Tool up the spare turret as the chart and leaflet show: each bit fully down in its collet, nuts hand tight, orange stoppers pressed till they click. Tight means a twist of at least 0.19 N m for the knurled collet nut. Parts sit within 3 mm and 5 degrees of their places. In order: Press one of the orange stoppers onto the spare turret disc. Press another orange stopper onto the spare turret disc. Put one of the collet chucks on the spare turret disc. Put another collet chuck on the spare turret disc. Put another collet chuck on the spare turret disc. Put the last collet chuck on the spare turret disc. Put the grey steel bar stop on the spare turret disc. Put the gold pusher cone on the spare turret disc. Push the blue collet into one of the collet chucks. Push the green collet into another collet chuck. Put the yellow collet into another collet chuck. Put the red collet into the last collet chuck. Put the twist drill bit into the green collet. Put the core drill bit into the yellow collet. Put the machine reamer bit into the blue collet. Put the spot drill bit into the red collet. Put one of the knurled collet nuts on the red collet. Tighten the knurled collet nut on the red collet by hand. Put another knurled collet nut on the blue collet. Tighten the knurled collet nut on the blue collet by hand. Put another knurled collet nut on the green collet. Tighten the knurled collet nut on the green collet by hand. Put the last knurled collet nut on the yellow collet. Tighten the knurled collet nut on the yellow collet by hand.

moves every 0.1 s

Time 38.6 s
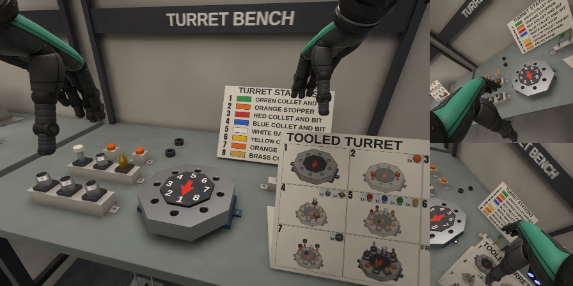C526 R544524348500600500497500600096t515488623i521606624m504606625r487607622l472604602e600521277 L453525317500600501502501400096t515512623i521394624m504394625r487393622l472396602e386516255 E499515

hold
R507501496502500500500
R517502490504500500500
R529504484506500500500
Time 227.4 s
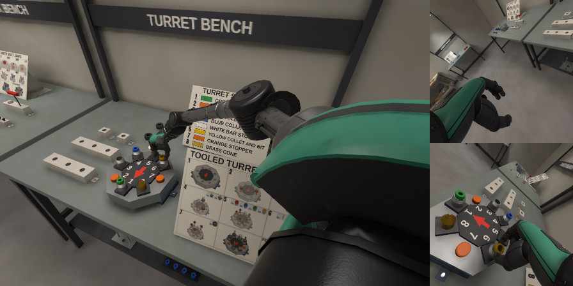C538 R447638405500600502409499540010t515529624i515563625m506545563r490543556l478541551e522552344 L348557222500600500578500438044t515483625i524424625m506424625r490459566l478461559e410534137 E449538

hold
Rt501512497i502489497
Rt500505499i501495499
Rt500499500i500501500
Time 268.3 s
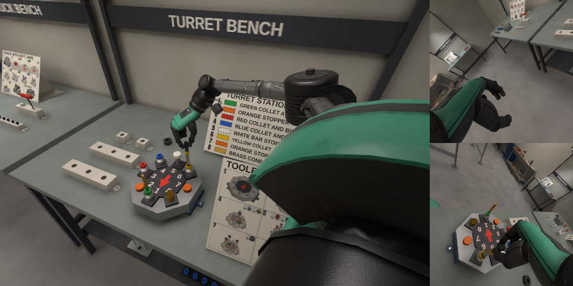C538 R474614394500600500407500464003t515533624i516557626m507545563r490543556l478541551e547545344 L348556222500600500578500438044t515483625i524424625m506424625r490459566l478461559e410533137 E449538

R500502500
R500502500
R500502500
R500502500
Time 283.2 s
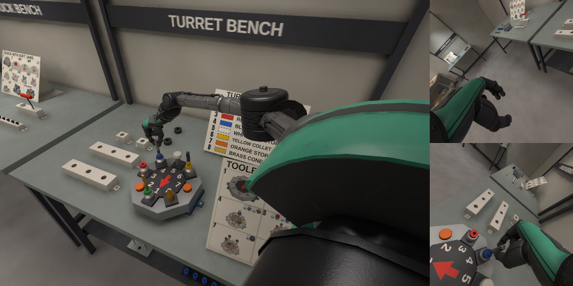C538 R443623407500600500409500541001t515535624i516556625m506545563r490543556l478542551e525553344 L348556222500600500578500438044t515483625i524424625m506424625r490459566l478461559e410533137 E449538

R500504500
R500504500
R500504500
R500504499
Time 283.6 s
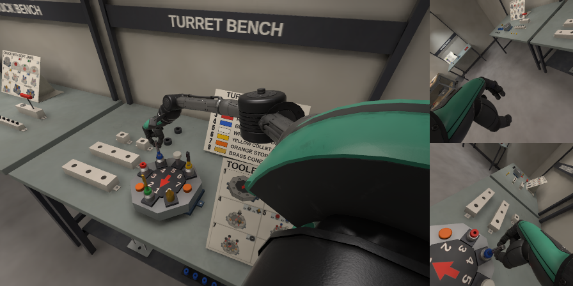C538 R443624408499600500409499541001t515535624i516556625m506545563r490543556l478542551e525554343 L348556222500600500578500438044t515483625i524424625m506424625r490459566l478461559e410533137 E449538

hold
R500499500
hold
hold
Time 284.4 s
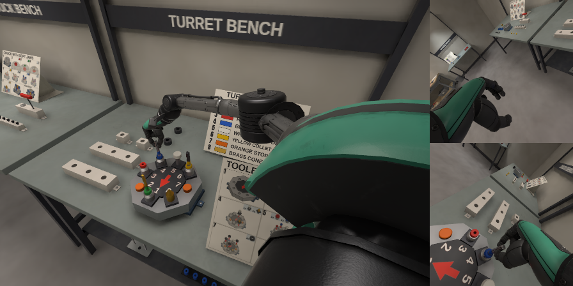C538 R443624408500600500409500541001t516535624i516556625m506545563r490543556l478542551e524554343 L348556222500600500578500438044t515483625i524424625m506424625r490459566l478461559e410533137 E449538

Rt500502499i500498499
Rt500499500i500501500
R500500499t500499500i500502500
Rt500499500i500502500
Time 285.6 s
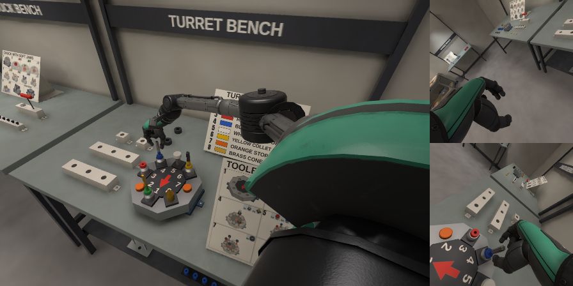C538 R443624407500600500409500541018t515524624i515570625m506543571r490540563l479540557e525555343 L348556222500600500578500438044t515483625i524424625m506424625r490459566l478461559e410533137 E449538

R499485501m500500502r500500502
R500471501m500500502r500500502l500500502
R505458500500497500500m500500502r500500502
R513452497500494500500m500500502
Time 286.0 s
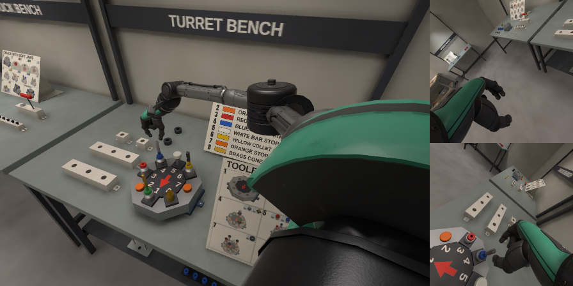C538 R444614407500600500408500540018t515524624i515570625m506543573r490540565l478539559e528550345 L348556222500600500578500438044t515483625i524424625m506424625r490459566l478461559e410533137 E449538

R527456493500493500500
R538466489499492500500
R543480488499488500500
R542492488499483500500
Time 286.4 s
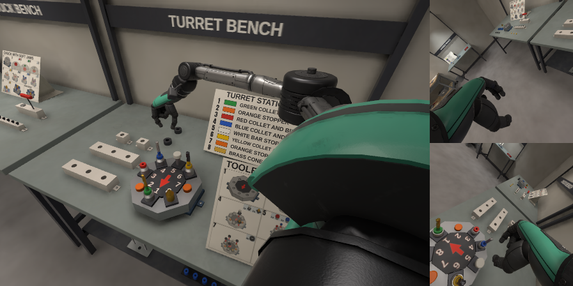C538 R457599404499600501404499528018t515524624i515570625m506543574r490540566l478539559e545545345 L348556222500600500578500438044t515483625i524424625m506424625r490459566l478461559e410533137 E449538

R543501488499481500500
R546506487499481499500
R551510485499482499500
R554512484499483500500
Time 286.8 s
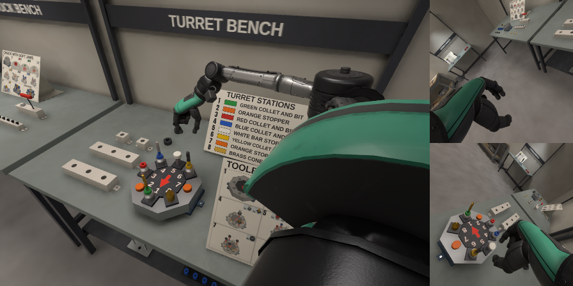C538 R479602397500600501400500499018t515524624i515570625m506543574r490540566l478539559e559543341 L348556222500600500578500438044t515483625i524424625m506424625r490459566l478461559e410533137 E449538

R556513484499484500500
R556514484499485500500
R555515484499486500500
R555515485499486500500
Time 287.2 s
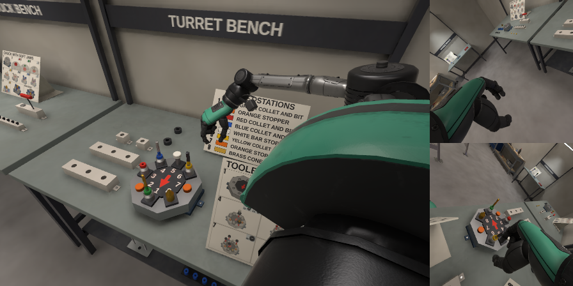C538 R501608391499600501402500478018t515524624i515570625m506543574r490540566l478539559e571539335 L348556222500600500578500438044t515483625i524424625m506424625r490459566l478461559e410533137 E449538

R555514484499485499500
R555514484499485499500
R555514484499485500500
R556514485499485500500e514494490
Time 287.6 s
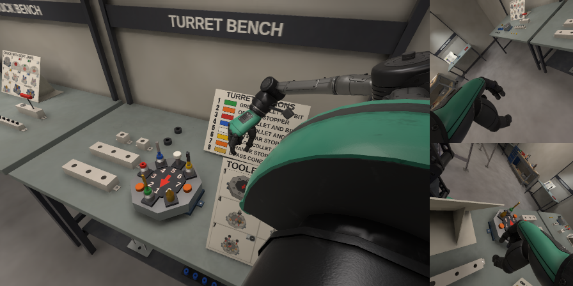C538 R524613384499600500409500458018t515524624i515570625m506543574r490540566l478539559e578533330 L348556222500600500578500438044t515483625i524424625m506424625r490459566l478461559e410533137 E449538

R555514485499485500500e511497491
R553514485499484500500
R550514485499483499500
R545514486500482499500
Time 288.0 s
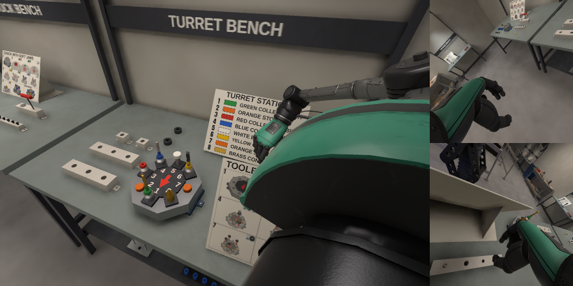C538 R543619379499600500420499440018t515524624i515570625m506543574r490540566l478539559e582532327 L348556222500600500578500438044t515483625i524424625m506424625r490459566l478461559e410533137 E449538

R543516488500482499500
R542520488499485499500
R540526488499490499500
R537530489500494500500
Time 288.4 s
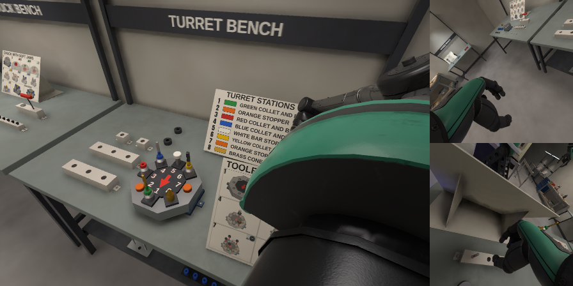C538 R561627374500600500434500425018t515524624i515570625m506543574r490540566l478539559e582533328 L348556222500600500578500438044t515483625i524424625m506424625r490459566l478461559e410533137 E449538

R525529493500496500500
R512524497
R503514499500499499500
hold
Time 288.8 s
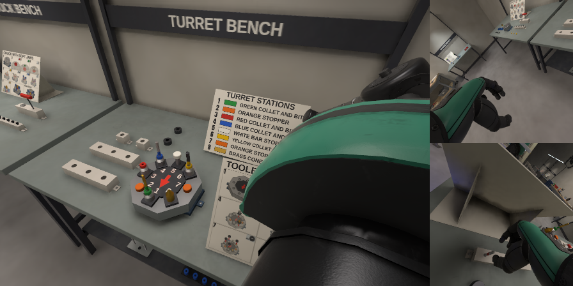C538 R568637372500600500437500422018t515524624i515570625m506543574r490540566l478539559e579537330 L348556222500600500578500438044t515483625i524424625m506424625r490459566l478461559e410533137 E449538

hold
hold
hold
hold
hold
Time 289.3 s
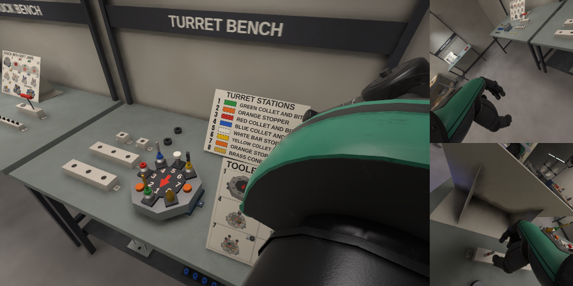C538 R568637372500600500437500423018t515524624i515570625m506543574r490540566l478539559e579537330 L348556222500600500578500438044t515483625i524424625m506424625r490459566l478461559e410533137 E449538

R500509501
R500518502
R500520502
R500517502
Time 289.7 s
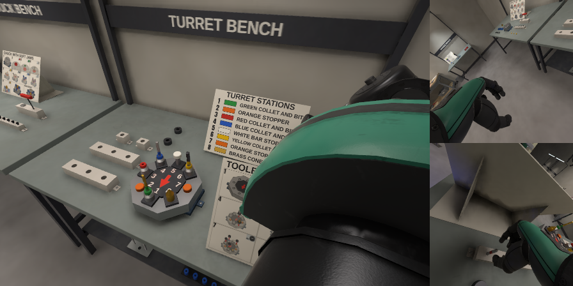C538 R568643373500600500437500423018t515524624i515570625m506543574r490540566l478539559e576541332 L348556222500600500578500438044t515483625i524424625m506424625r490459566l478461559e410533137 E449538

R501515501
R500513500
R500508500
R500503500
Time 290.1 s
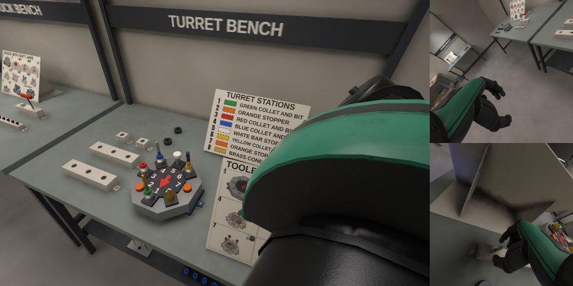C538 R568648373500600500437500423018t515524624i515570625m506543574r490540566l478539559e572546334 L348556222500600500578500438044t515483625i524424625m506424625r490459566l478461559e410533137 E449538

hold
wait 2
Rt500502500i500498500
Rt500504500i500496500
hold
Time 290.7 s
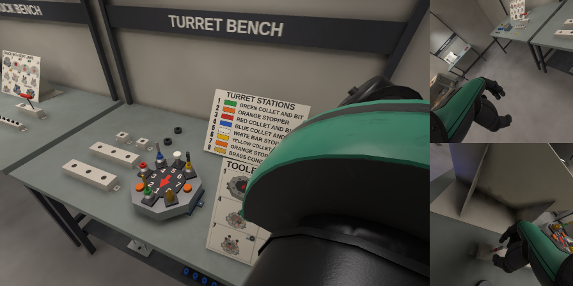C538 R568648373500600500437500423016t515525624i515568625m506543574r490540566l478539559e572546334 L348556222500600500578500438044t515483625i524424625m506424625r490459566l478461559e410533137 E449538

Rt500503500i500496500
Rt500503500i500496500
Ri500496500
Rt500503500i500496500
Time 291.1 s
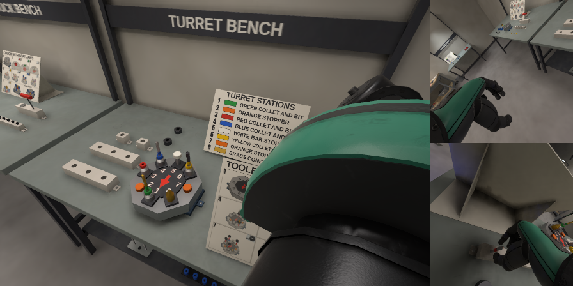C538 R568648373500600500437500423010t515529624i515564625m506543574r490540566l478539559e573546334 L348556222500600500578500438044t515483625i524424625m506424625r490459566l478461559e410533137 E449538

Rt499503500i500495500
Ri500495500
Rt500503500i501495500
Rt500503500i500495500
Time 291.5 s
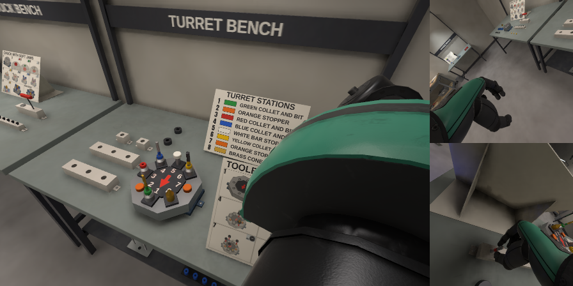C538 R568648373500600500437500423004t515532624i516558625m506543574r490540566l478539559e573546334 L348556222500600500578500438044t515483625i524424625m506424625r490459566l478461559e410533137 E449538

Rt500503500i500495500
Rt500503500i500495500
Rt500504500i501495499
Rt501503499i501495498r500500499
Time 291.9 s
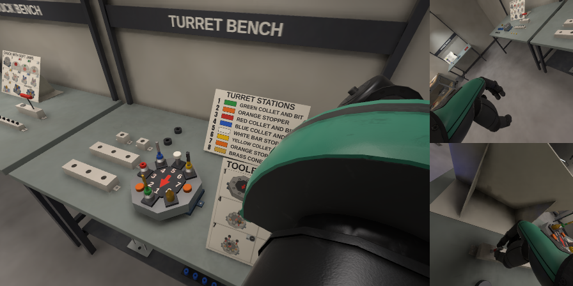C538 R568648373500600500437500423000t515534624i516554626m506543574r490540566l478539559e573546334 L348556222500600500578500438044t515483625i524424625m506424625r490459566l478461559e410533137 E449538

Rt501508497i502491496m500500498r500500497l501500498
R500498500t501512496i502488495m500500497
R500489500m500500497r500500497l501500497
R500478500t501512496m500500497r500500497
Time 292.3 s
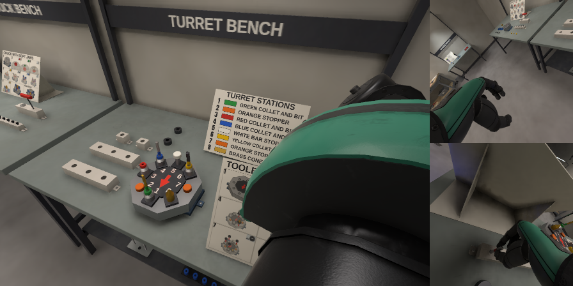C538 R568647373500600500437500423000t515535624i516553625m506543571r490540563l479540557e573544333 L348556222500600500578500438044t515483625i524424625m506424625r490459566l478461559e410533137 E449538

R500471500m500500497l500500498
R497467500500501500500m500500497r500500497l500500498
R487460502500502500500
R476455504500504500500m500500497r500501497l500501498
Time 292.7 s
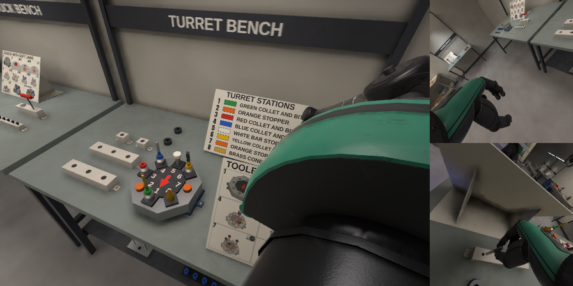C538 R566633373500600500436501423000t515536624i516553625m506544568r490540560l479540555e580535329 L348556222500600500578500438044t515483625i524424625m506424625r490459566l478461559e410533137 E449538

R466455506500507500500
R460458507500510501500m500500497r500501497l500501498
R457461507499512501500
R455463507499513501500t502511497m500501498r500501498l500501498
